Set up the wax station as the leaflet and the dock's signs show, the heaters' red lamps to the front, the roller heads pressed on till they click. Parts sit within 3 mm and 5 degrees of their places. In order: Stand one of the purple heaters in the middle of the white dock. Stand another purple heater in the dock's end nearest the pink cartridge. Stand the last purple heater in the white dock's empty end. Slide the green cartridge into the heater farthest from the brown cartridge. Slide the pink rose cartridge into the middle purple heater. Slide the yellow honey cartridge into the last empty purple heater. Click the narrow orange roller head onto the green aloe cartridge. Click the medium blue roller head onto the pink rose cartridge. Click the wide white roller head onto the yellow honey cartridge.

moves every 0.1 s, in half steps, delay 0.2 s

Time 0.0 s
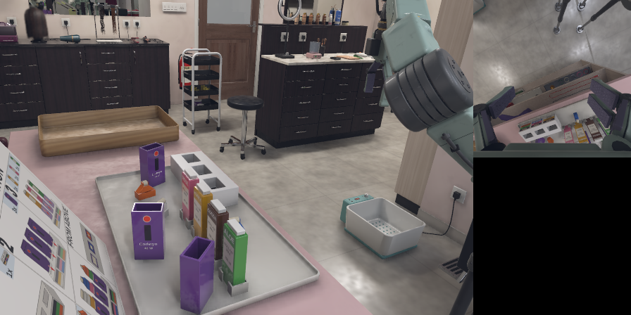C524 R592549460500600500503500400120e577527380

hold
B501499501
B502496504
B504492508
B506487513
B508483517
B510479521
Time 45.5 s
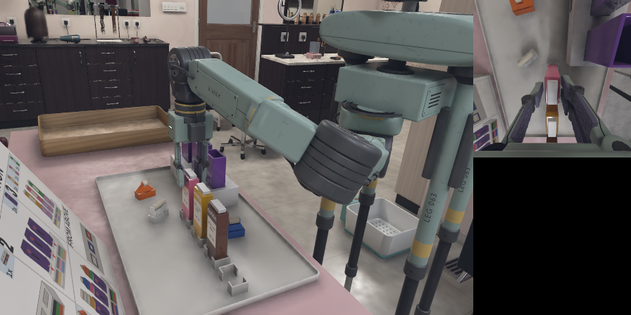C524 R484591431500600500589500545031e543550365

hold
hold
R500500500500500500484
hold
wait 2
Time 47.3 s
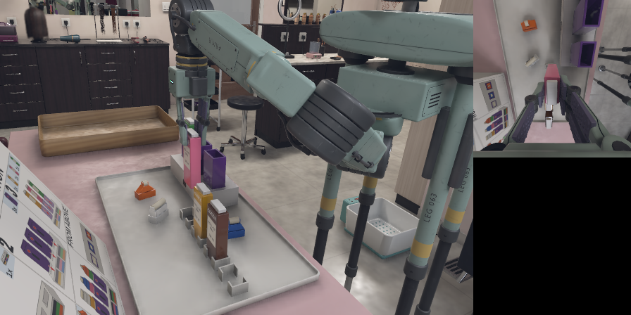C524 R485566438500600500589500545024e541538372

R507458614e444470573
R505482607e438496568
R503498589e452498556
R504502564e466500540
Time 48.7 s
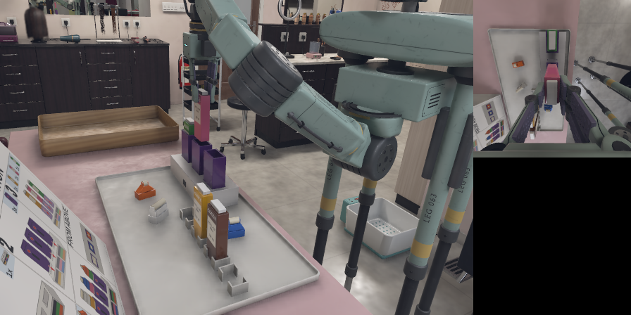C524 R487556476500600500589500545024e519529399

R501514496
R501514499
hold
R499502501
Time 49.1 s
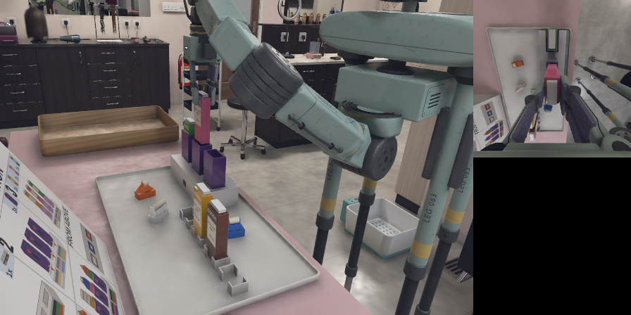C524 R487557475500600500589500545024e519530398

hold
hold
R500510500
R500524500
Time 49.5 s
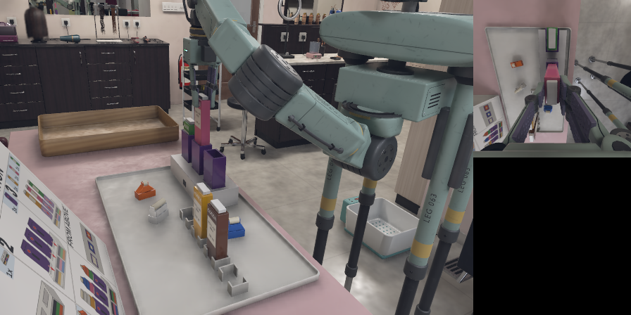C524 R487558475500600500589500545024e519530398

R500546500
R500566500
R499582499
R499586499
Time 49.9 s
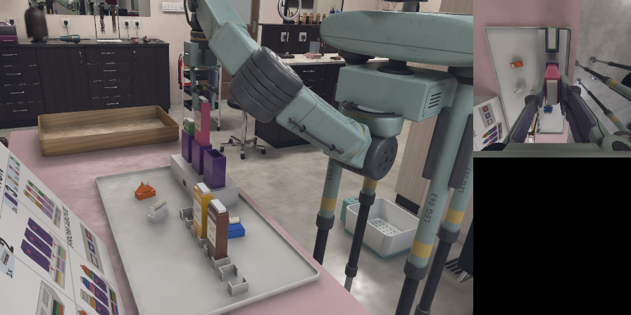C524 R487562475500600500589500545024e519532397

R499578499
R499568499
R500552497
R501540499
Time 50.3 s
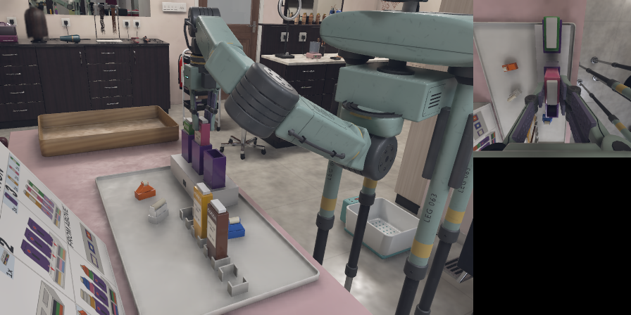C524 R487576475500600500589500545024e517538393

R500526500500498500500
hold
R499516499
hold
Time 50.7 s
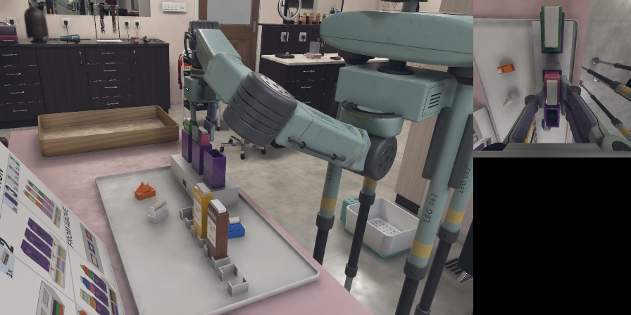C524 R487581475499600500589501545024e517540392

hold
R500508500
R500504500499500499514
R500502500
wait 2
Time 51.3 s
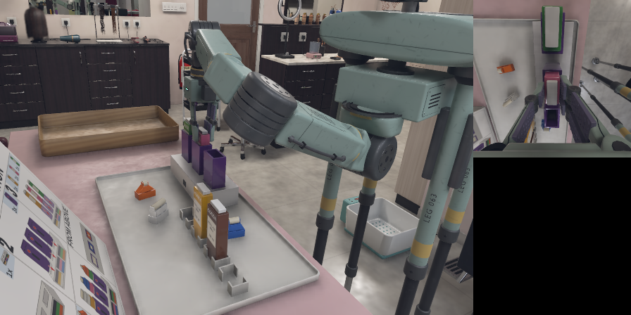C524 R487582475500600500589500545027e517540392

R501498499
R500490500
R500480500
R500462500
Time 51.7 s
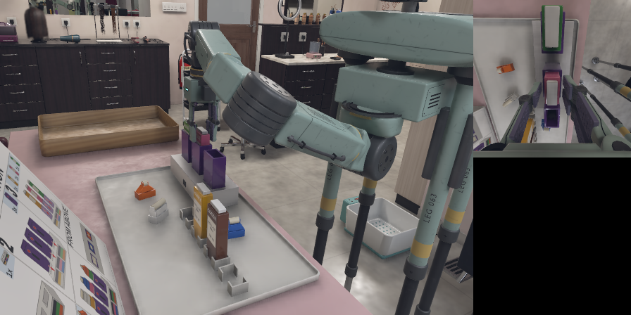C524 R487582475500600500589500546038e517540392

R500450500
R500458500
R500478494500500500510
R502494480
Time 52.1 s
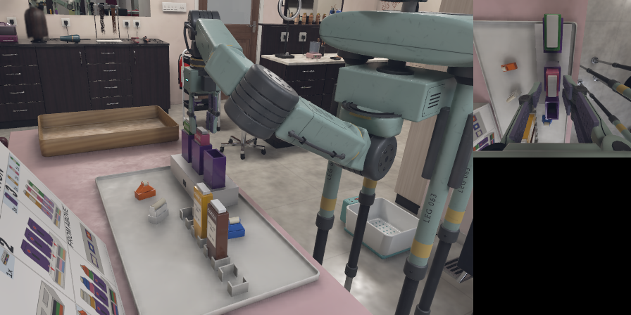C524 R487573475500600500589500546038e518536394

R504500457
R506500425e531524445
R509500398
R510502385
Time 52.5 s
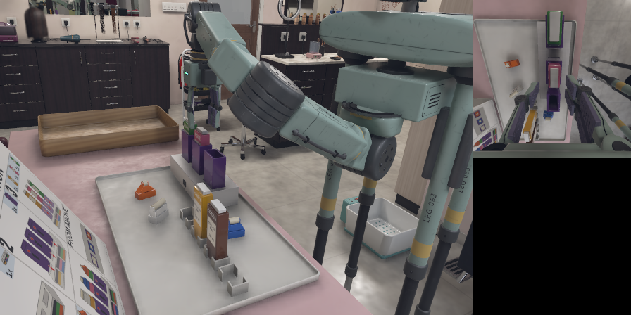C524 R487571471500600500589500546048e520536391

R511502381e584510425
R512500383e590504434
R512500383e592500443
R511502391499502499500e587498455
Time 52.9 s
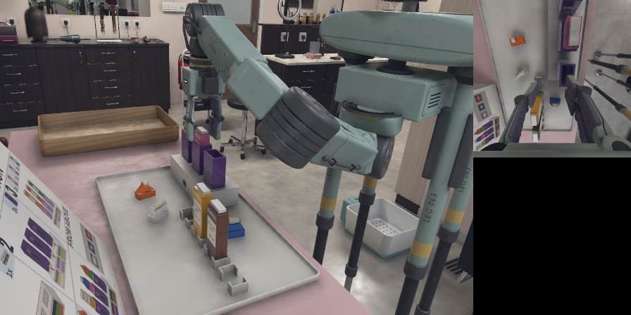C524 R490572445499600500589500546048e538542371

R511508396e579506461
R508524420e567504471
R506540440e554504479
R502538462e536510484
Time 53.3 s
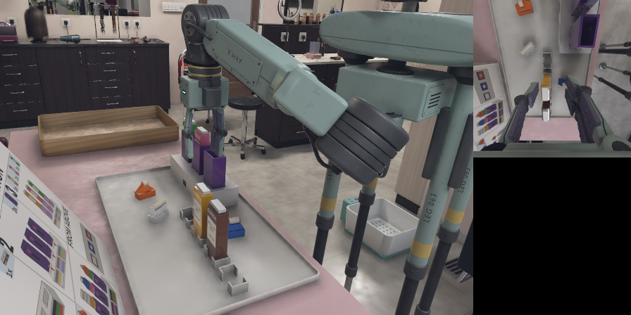C524 R492572425500600500589500545048e552543364

R502528477
R501518487
R500508494
hold
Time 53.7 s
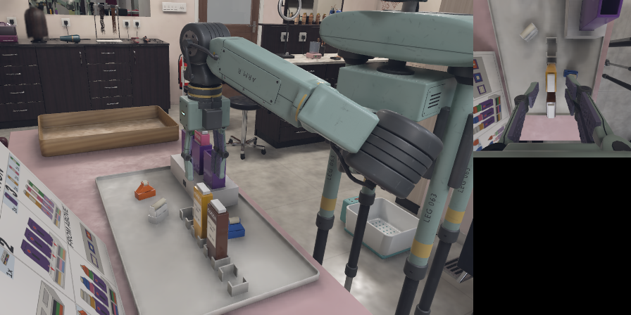C524 R493579415500600500589500545048e560545361

R500500500
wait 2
R500508500
R497520500
R497538500
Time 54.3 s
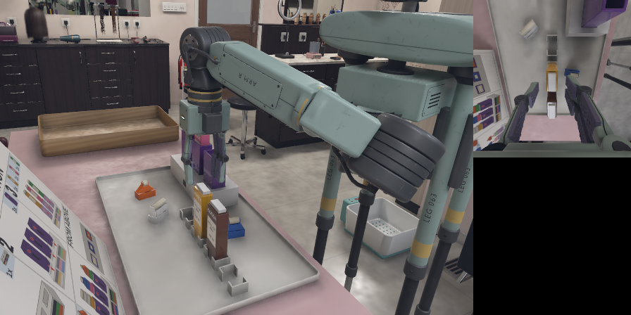C524 R493581414500600500589500545048e560546360

R499548501500500500483
R500542500
R500526500
R500514500
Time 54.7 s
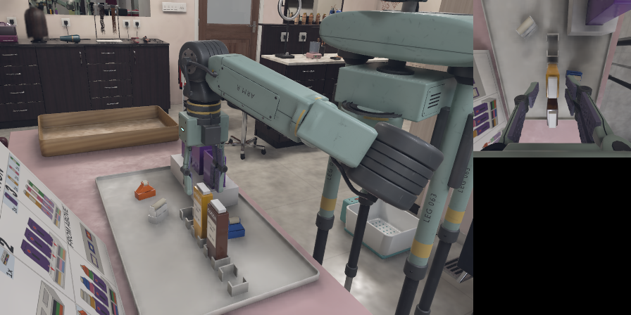C524 R493589414500600500589500545045e560550359

hold
hold
hold
hold
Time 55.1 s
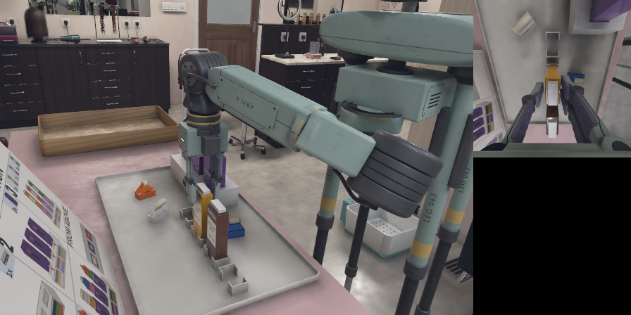C524 R493591414500600500589500545031e561551358

hold
R500500500500500500484
hold
hold
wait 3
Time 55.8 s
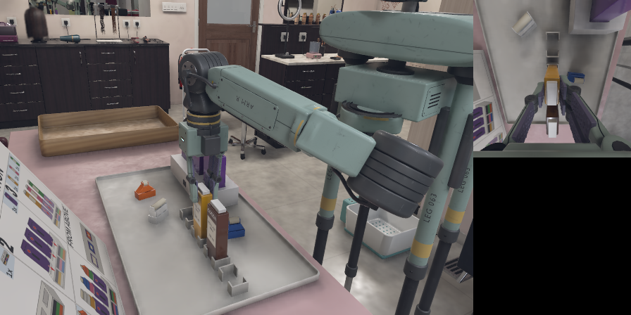C524 R493591414500600500589500545024e561551358

R500494500
R500486500
R500466500
R500442500
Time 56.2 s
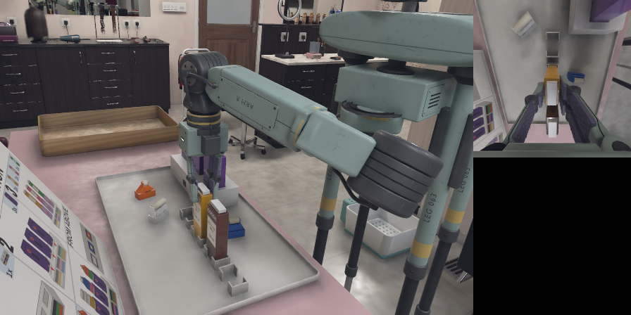C524 R493591414500600500589500545024e561550358

R502418507
R502406521
R505404548
R505404580
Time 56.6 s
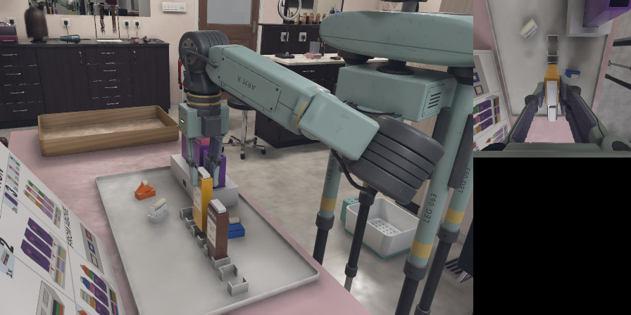C524 R493580415500600500589500545024e560545360

R508412604
R510428614
R511450613e436468553
R509476603e431490546
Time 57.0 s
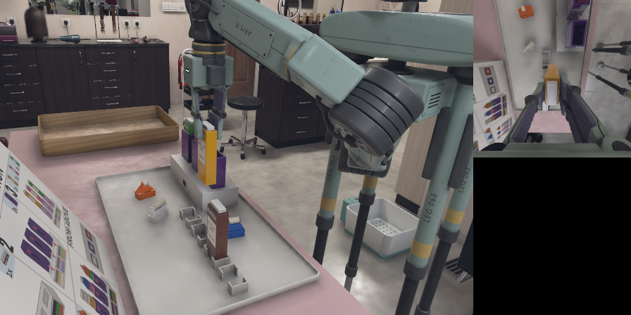C524 R494559430500600499589500545024e553531370

R507494585e434506537
R504502561e452508526
R502506537e471508514
R502512518
